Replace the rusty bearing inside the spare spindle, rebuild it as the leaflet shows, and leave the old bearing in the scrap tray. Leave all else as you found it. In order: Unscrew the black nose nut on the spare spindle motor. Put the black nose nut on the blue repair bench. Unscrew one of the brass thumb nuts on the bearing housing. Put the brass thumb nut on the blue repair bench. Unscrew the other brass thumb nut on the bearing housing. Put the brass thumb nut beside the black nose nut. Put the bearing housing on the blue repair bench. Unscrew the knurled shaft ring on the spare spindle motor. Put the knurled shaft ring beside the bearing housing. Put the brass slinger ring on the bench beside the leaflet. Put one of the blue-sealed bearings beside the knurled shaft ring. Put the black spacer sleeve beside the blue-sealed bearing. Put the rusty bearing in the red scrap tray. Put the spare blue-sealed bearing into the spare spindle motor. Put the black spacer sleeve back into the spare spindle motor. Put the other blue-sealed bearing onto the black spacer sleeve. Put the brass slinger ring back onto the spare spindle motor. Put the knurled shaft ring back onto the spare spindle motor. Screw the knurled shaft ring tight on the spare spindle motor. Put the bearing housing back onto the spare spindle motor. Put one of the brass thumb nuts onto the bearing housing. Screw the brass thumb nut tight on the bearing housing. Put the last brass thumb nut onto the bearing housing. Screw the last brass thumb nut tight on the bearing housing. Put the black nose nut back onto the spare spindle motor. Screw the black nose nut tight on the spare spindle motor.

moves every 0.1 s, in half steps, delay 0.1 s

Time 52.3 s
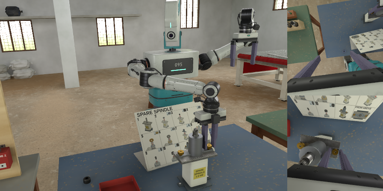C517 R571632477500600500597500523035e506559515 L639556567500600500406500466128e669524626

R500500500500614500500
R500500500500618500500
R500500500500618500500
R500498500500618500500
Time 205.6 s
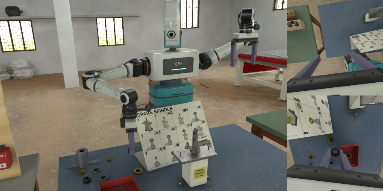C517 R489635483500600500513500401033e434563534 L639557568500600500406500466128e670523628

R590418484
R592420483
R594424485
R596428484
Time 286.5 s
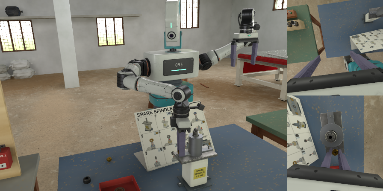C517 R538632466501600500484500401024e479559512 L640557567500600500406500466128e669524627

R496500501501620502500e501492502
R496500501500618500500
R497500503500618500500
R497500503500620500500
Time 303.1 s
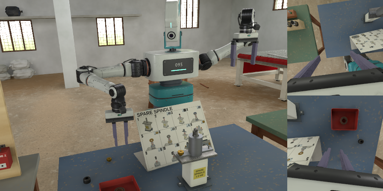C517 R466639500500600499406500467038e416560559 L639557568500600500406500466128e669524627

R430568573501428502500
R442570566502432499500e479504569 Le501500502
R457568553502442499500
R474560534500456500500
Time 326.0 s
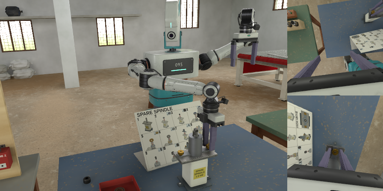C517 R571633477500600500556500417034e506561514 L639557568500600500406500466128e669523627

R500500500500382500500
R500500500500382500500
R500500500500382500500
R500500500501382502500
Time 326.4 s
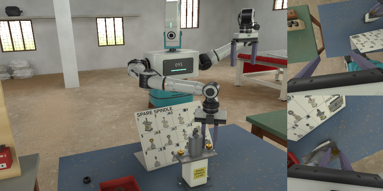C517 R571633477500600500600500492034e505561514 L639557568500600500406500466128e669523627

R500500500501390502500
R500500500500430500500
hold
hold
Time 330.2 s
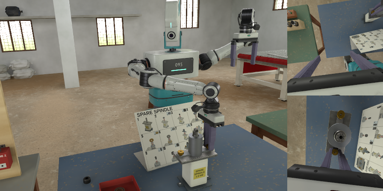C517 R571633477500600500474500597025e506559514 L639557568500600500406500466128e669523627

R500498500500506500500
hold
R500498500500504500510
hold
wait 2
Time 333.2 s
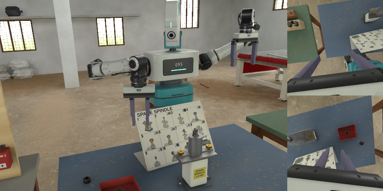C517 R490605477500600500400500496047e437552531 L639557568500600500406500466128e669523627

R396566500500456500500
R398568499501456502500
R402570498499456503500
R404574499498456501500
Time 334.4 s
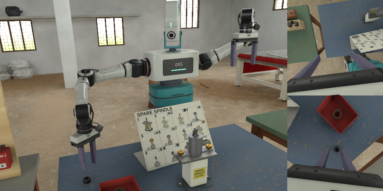C517 R432656476500600500447500415047e423564546 L639557568500600500406500466128e669523627

R489538499499486503500e507504489
R498518501501492502500e506498492
hold
R500500500
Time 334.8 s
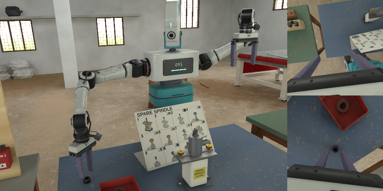C517 R430663476500600500455500411047e424565545 L640557568500600500406500466128e669524627

hold
R499502498
R499512498
R501524497
R501532497
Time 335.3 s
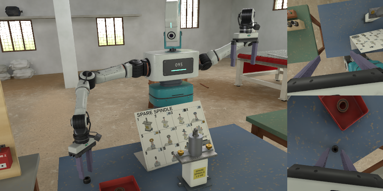C517 R430665476500600500455500411047e425566544 L639557568500600500406500466128e669524627

R500536500
R500530500
R498522501
hold
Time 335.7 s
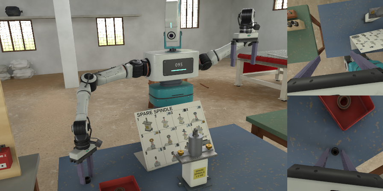C517 R430671476500600500455500411047e427568542 L639557568500600500406500466128e669524627

R500502500499500498460
R502500499499500498460
R500500500500500500460
hold
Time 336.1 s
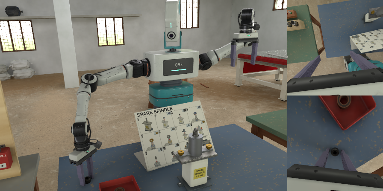C517 R430672476500600500455500411047e427568542 L639557568500600500406500466128e669524627

R500500500500500500460
R500500500500500500490
R500498500500500500490
R500484500500498500490
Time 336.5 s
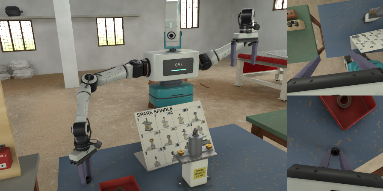C517 R430672476500600500455500411031e427568542 L639557568500600500406500466128e669524627

R502464499500494500500
R511438501500480500500
R523420500500464500500
R544408498500454500500
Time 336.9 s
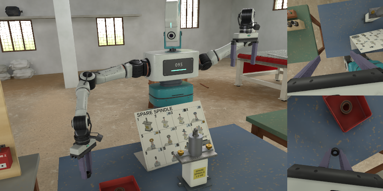C517 R432660476500600500469500405031e424564545 L639557568500600500406500466128e669524627

R563402497500448500500
R577404497503446501500
R586412498503446501500
R592418498502446499500
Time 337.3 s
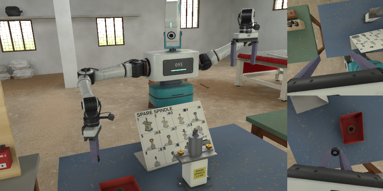C517 R448639475500600499509499400031e423561546 L639557568500600500406500466128e669524627

R598424496502444499500e523480469 Le501500502
R602428496502444499500
R604430496500446500500
R604436496500446500500
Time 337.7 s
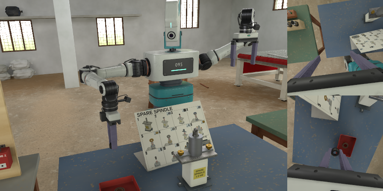C517 R470623474500600499549500413031e430557538 L639557568500600500406500466128e669523627

R607438497502446499500
R611442496502446499500
R611444496500444500500
R613448495499444498500e569470455
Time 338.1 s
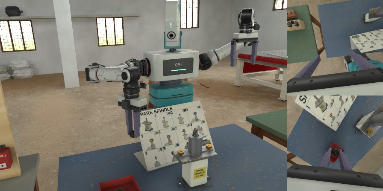C517 R494610474499600500581501441031e442553527 L639557568500600500406500466128e669523627

R615452496499446498500
R615456496500446500500
R617460496500446500500
R619464495499446498500
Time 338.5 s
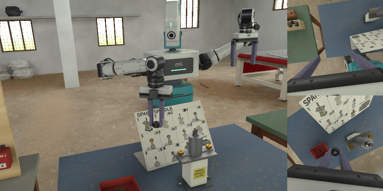C517 R519600473500600500598500479031e461547518 L639557568500600500406500466128e669523627

R619470495499446498500
R619482495498446501500
R613496495498450501500
R592516496497458499500
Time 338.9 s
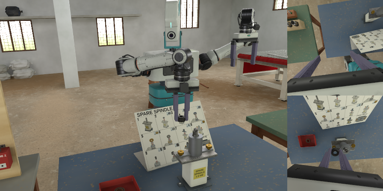C517 R545596472499600501598501519031e485544514 L640557568500600500406500466128e669523627

R564530497499466498500
R535536497499476498500
R514534497499484498500
R504520499
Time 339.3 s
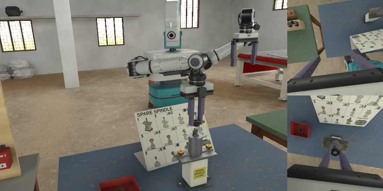C517 R555603471500600500592500539031e494547513 L639557568500600500406500466128e669523627

hold
hold
hold
R498508501
R498514501
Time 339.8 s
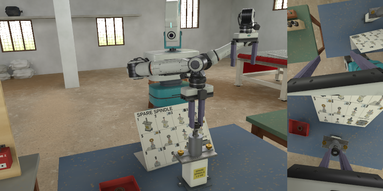C517 R555604471500600500592500539031e493548513 L639557568500600500406500466128e669523627

R500518500
R500518500
R500518500
R500514500
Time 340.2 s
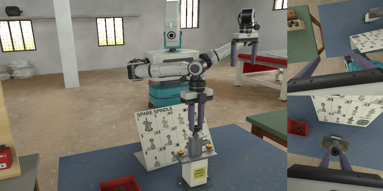C517 R555608471500600500592500539031e492550513 L639557568500600500406500466128e669523627

R500508500
R500504500
hold
hold
R500504500500548500500
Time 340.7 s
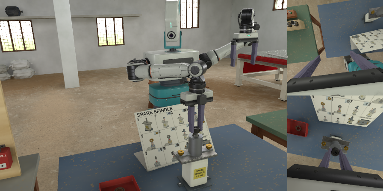C517 R555609471500600500592500539031e492550513 L639557568500600500406500466128e669523627

R500504500500598500500
R500504500500618500500
R500504500500620500500e500494500
R500504500500620500500
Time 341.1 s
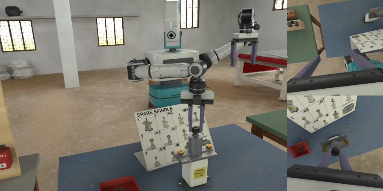C517 R555609471500600500592500461031e492549513 L639557568500600500406500466128e669523627

R500504500500620500500
R500504500500620500500
R500504500500620500500
R500504500500620500500
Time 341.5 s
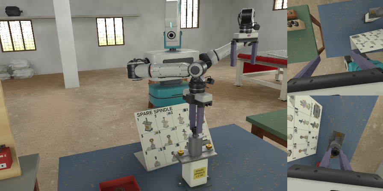C517 R555609471500600500527500404031e492549513 L639557568500600500406500466128e669523627

R498504501500620500500
R498504501500620500500
R498504501500620500500e498494501
R498504501500620500500
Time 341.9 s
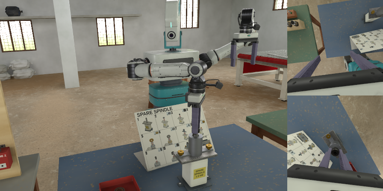C517 R555609471500600500441500419031e492548513 L640557568500600500406500466128e669523627

R500504500500620500500
R500504500500620500500
R501504502500618500500
R501504502500618500500
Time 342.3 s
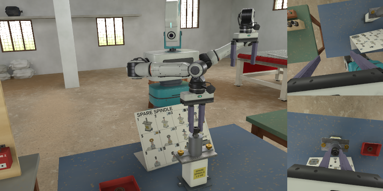C517 R555609471500600500400500495031e493547513 L639557568500600500406500466128e669523627

R501504502500620500500
R501504502500620500500e499490503
R501504502500620500500
R501504502500620500500
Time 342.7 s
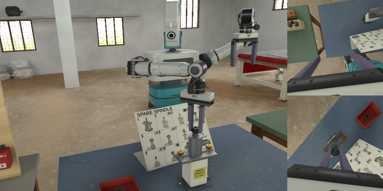C517 R555609471500600500434500575031e493545514 L639557568500600500406500466128e669524627

R501504502500612500512
R501504502500570500500
hold
R500504500500504500500
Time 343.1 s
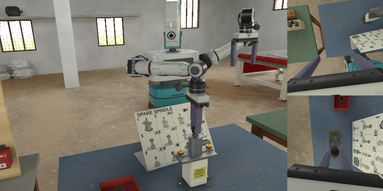C517 R555609472500600500481500598043e493545514 L639557568500600500406500466128e669524627

R500500500500492500500
R500500500500450500500
R500500500500406500500
R500500500500386500500
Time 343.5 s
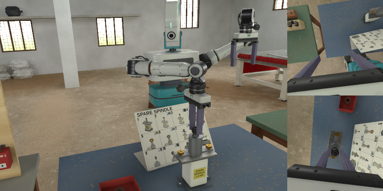C517 R555610471500600500447500585043e493546513 L639557568500600500406500466128e669524627

R500500500500384500500
R500500500500382500500
R500498500500382500500
R500498500500382500500
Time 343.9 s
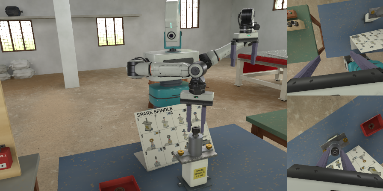C517 R555609471500600500401500513043e492547513 L639557568500600500406500466128e669523627

R500500500500382500500
R500500500500382500500
R500500500500382500500
R500500500500382500500
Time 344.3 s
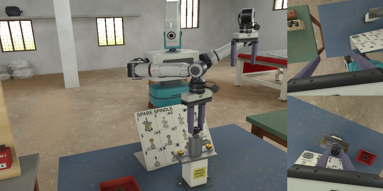C517 R554609471500600500428500431043e492548513 L639557568500600500406500466128e669524627

R502500499500382500500
R500500500500382500500
R500500500500382500500
R500500500500382500500
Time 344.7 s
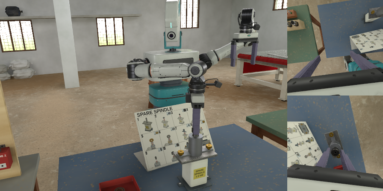C517 R555609471500600499509499400043e492549513 L639557568500600500406500466128e669524627

R500500500500382500500
R500500500501382502500
R500500500501382502500
R500500500500382500500e500494500
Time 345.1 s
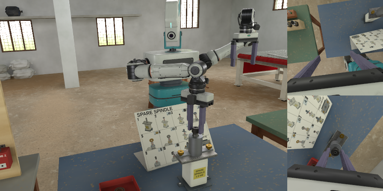C517 R555609471500600500583500445043e492550513 L639557568500600500406500466128e669524627

R500500500500382500500
R500498500500382500500
R500498500501390502460
R500500500501432502460
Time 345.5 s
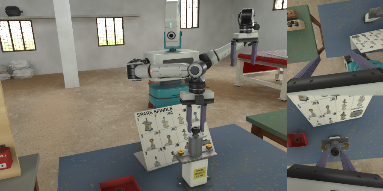C517 R555609471500600500596500528043e492549513 L639557568500600500406500466128e669523627

R500500500500476500460
R500500500500496500461
hold
hold
